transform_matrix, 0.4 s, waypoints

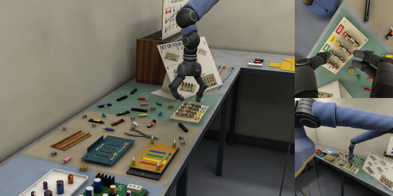R 426 -533 929, 0 0 -100, 100 8 0, 60, tips 0 -50 177, 15 33 161, -15 33 161. Base. Camera 902 998 1465, -18 -93 -32, -98 18 2
matrix: -0.076 0.997 -0.001 0.426 0.997 0.076 0.005 -0.533 0.005 0.000 -1.000 0.929; gripper: 0.060; thumb: 0.000 -0.050 0.177; index: 0.015 0.033 0.161; middle: -0.015 0.033 0.161
base: 0.000 0.000 0.000

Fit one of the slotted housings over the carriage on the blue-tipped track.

matrix: 0.072 0.997 -0.003 0.446 0.997 -0.072 0.007 -0.495 0.007 -0.003 -1.000 0.925; gripper: 0.032; thumb: 0.000 -0.031 0.158; index: 0.015 0.023 0.160; middle: -0.015 0.022 0.160
